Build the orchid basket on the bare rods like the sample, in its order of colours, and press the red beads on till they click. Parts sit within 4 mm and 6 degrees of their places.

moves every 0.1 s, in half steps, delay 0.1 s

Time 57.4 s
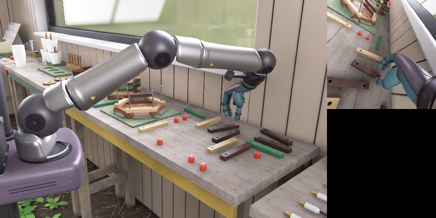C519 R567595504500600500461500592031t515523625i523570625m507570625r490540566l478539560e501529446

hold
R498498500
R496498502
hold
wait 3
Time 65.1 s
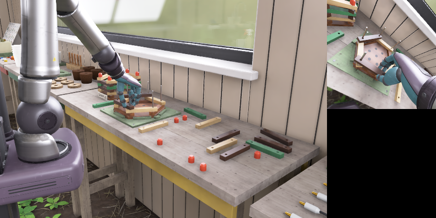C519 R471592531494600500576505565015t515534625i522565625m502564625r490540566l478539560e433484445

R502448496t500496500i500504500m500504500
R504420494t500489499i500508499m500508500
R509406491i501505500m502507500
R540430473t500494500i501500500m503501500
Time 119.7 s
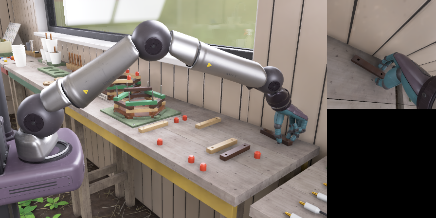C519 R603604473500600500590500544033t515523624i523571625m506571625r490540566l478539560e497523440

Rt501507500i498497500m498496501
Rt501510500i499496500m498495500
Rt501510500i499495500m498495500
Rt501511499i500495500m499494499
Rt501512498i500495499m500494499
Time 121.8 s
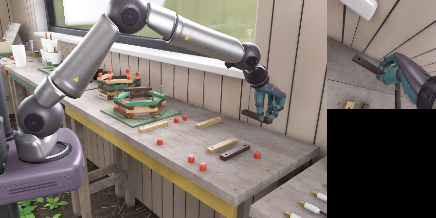C519 R584587481500600500588500548015t515535625i522565625m504565625r490540566l478539560e482505442

R379460550500492502500
R379460550500492502500
R379460552500494502500
R379462550500494502500
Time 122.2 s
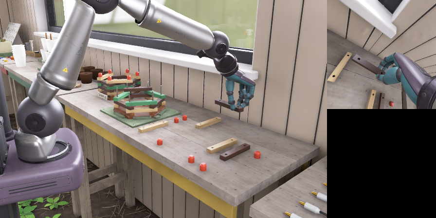C519 R563580490499600500586500551015t515535625i522565625m504565625r490540566l478539560e465494444

R379462550500494502500
R379466550500492502500
R377470552
R377476552500494502500
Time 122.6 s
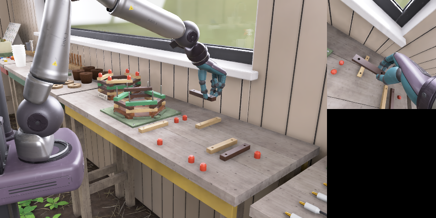C519 R539573501499600500583501555015t515535625i522565625m504565625r490540566l478539560e444486444

R377480552500494502500
R377488552500492502500
R375492553500492502500
R375496553500494502500
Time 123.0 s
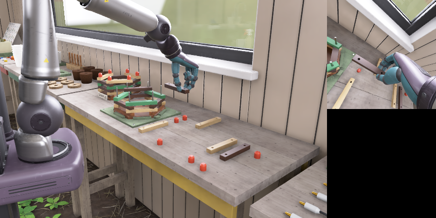C519 R519570509498600500582501558015t515535625i522565625m504565625r490540566l478539560e434484442

R375498553500494502500
R375498553500494502500
R375498553500492502500
R377498552
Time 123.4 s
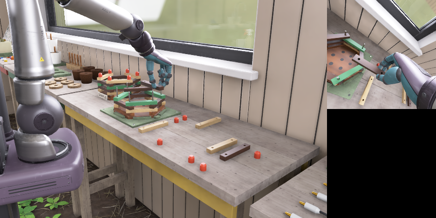C519 R497570519497600500579502561015t515535625i522565625m504565625r490540566l478539560e424483439

R385500548500494502500
R405500541502496502500
R430500529502496502500
R459500515
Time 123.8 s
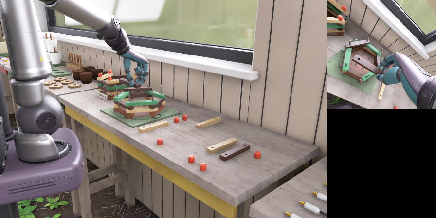C519 R477570528497600500577502564015t515535625i522565625m504565625r490540566l478539560e421483436

R482498505500498502500
hold
hold
hold
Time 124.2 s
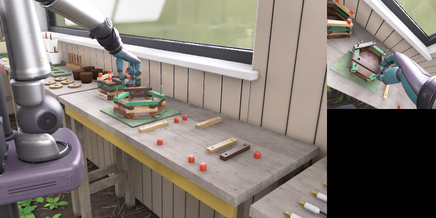C519 R471570530496600500576503565015t515535625i522565625m504565625r490540566l478539560e420483435

hold
hold
R502500496
R504500496
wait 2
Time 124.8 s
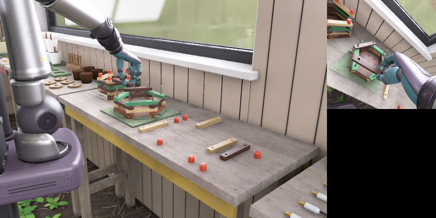C519 R472570530496600500576503565015t515535625i522565625m504565625r490540566l478539560e420483435

hold
R500512498498502504500
R500526498494504506500
R500532498
R498532498
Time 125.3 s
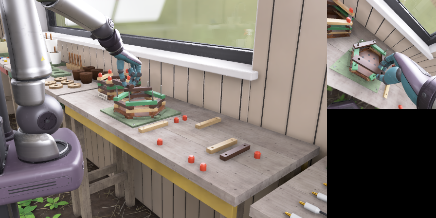C519 R472573530494600498577506564015t515535625i522565625m504565625r490540566l478539560e423483437

R498534498
R500540498
R500546498
R500548498
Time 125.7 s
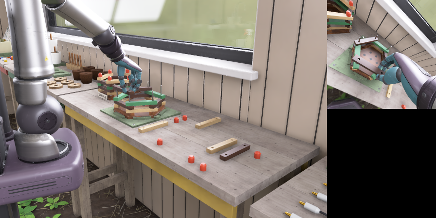C519 R472579530493600498577507563015t515535625i522565625m504565625r490540566l478539560e425483439

R500534498
hold
hold
hold
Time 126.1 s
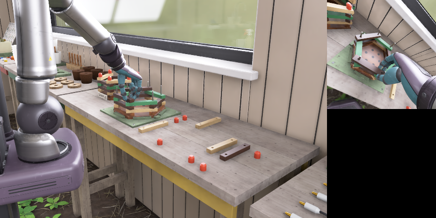C519 R472585530493600498577507563015t515535626i522565625m504565625r490540566l478539560e429483442

R500498498t499511497i500495499m500495498
R500494498500502500500t500504499i500498499m500498499
R500474498500504500500t500499500i500501500m500501500
R502454496500506500500t500497500i500503500m500503500
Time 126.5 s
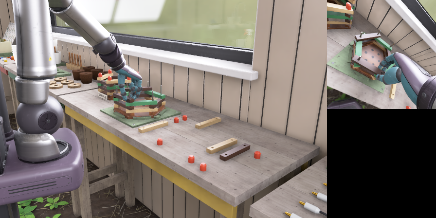C519 R472585530493600498578507563017t515534626i523566625m504566625r490540566l478539560e429483442

R513446483500516500500t500495500i500505500m500505500
R528456466500528500500t500486499i500509500m501509500
R550478444500538498500t500490499i501505500m502504500
R567500427500542498500t500494499i501499500m502499500
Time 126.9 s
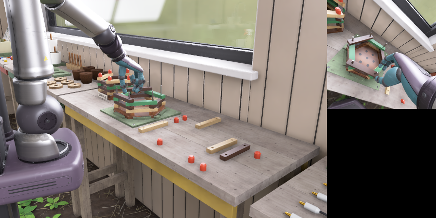C519 R475577526493600499584507553033t515525625i523573625m504573625r490540566l478539560e424483438

R579514417500544498500t500500499i501497500
R582520414500544498500m501498500
R582520414500544498500
R580520414500544496500
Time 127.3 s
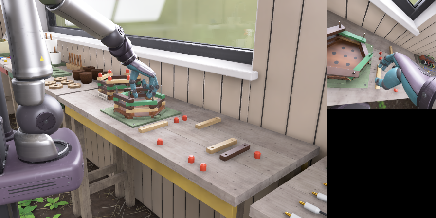C519 R489579512494600500596506529033t515523624i524571625m506571625r490540566l478539560e422483437

R580520412500544496500
R580520412498544496500
R582520412498544498500
R582520414498544498500
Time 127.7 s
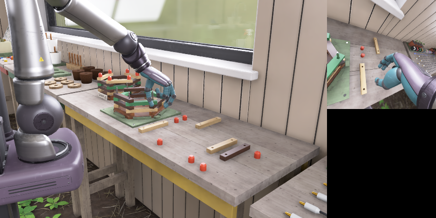C519 R503583497496600501600504502033t515523624i524571625m506571625r490540566l478539560e425483439

R582520414500544498500
R580520414500544496500
R580518414498544496500
R580520414498544498500
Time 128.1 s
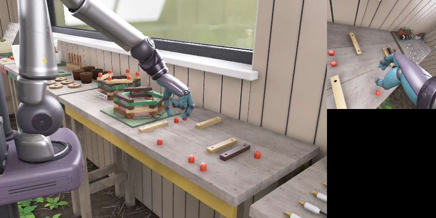C519 R520587480498600502596503472033t515523624i524571625m506571625r490540566l478539560e434484443

R580520414498544498500
R580520414498544498500
R580518414498544498500e571518511
R580518414498544498500
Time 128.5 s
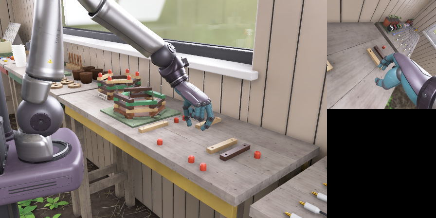C519 R533590467498600501586502450033t515523624i524571625m506571625r490540566l478539560e443485446

R578520415498544498500
R575518421498540498500
R562516434498534498500
R545510451498524498500
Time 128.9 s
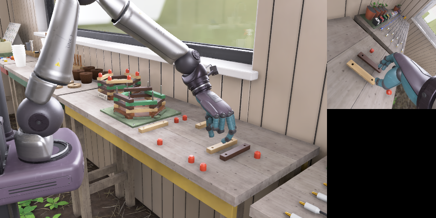C519 R547594453499600501570501429033t515523624i524571625m506571625r490540566l478539560e456490447

R524506472498514498500
hold
R502500496
hold
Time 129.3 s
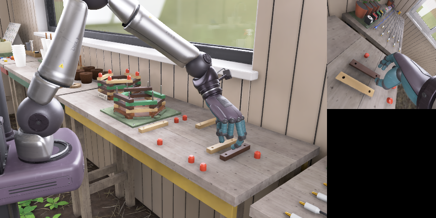C519 R552595448500600500564500423033t515523624i524571625m506571625r490540566l478539560e462492448

hold
hold
hold
R496498500
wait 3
R498518500
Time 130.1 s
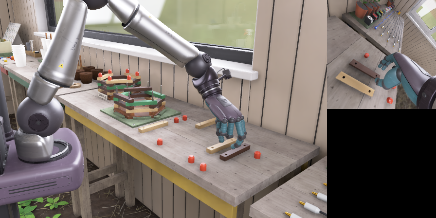C519 R552595448500600500564500423033t515523624i524571625m506571625r490540566l478539560e462492448

R498536500
R498548500
R498546498
R498530498
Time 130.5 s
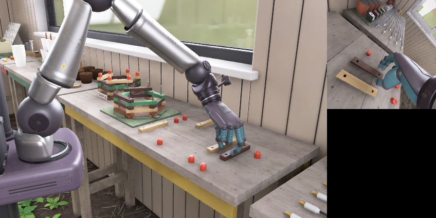C519 R551601449500600500564500423033t515523624i524571625m506571625r490540566l478539560e464494450

hold
hold
R498500498
hold
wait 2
